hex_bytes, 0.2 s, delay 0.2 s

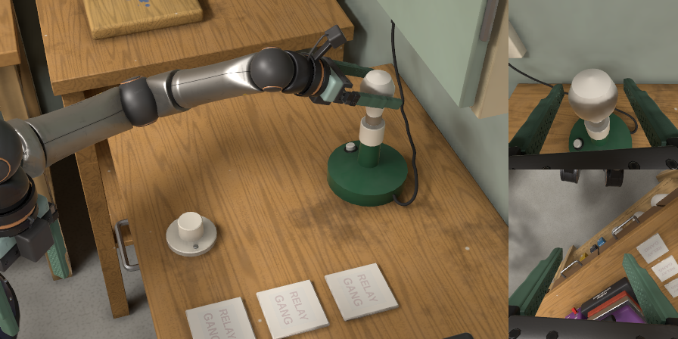R -261 733 547, 0 100 0, 47 0 88, 80. L 208 838 1058, 82 45 35, 39 0 -92, 80. Camera 1054, -1 70 72, 100 1 0

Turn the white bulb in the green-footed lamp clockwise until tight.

8008008008008008000007F67F57FC9C87D0706018
